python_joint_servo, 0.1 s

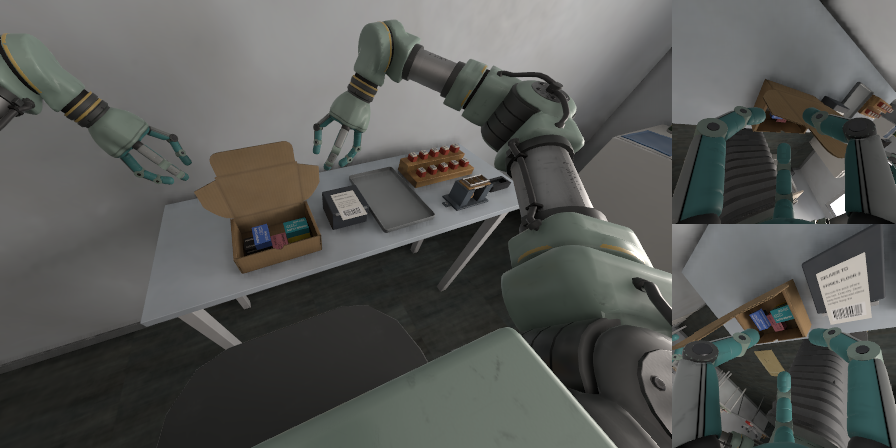R joints 100 41 -86 78 -95 102 -27, 567 -185 242, 0 46 -89, -83 -49 -26, 64, tips 0 -40 147, 35 20 146, -35 20 146. L joints 96 27 -78 52 -108 113 -42, 637 163 241, 0 -45 -89, 83 -49 25, 50, tips 0 33 147, 29 -16 147, -28 -16 147. Torso joints 314. Base. Head -20 48. Camera 99 -28 547, 63 -23 -74, -35 -94 0
right.servo_j([1.750, 0.721, -1.499, 1.366, -1.664, 1.786, -0.465])
right.gripper.move(0.064)
right.move_thumb(0.000, -0.040, 0.147)
right.move_index(0.035, 0.020, 0.146)
right.move_middle(-0.035, 0.020, 0.146)
left.servo_j([1.683, 0.473, -1.356, 0.913, -1.886, 1.977, -0.730])
left.gripper.move(0.050)
left.move_thumb(0.000, 0.033, 0.147)
left.move_index(0.029, -0.016, 0.147)
left.move_middle(-0.028, -0.016, 0.147)
torso.move(0.314)
base.move(0.000, 0.000, 0.000)
head.move(-0.356, 0.837)

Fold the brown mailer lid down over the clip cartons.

right.servo_j([1.747, 0.714, -1.501, 1.351, -1.664, 1.789, -0.474])
right.move_middle(-0.034, 0.020, 0.146)
left.servo_j([1.682, 0.464, -1.360, 0.893, -1.886, 1.979, -0.742])
left.move_index(0.029, -0.017, 0.147)
left.move_middle(-0.029, -0.017, 0.147)
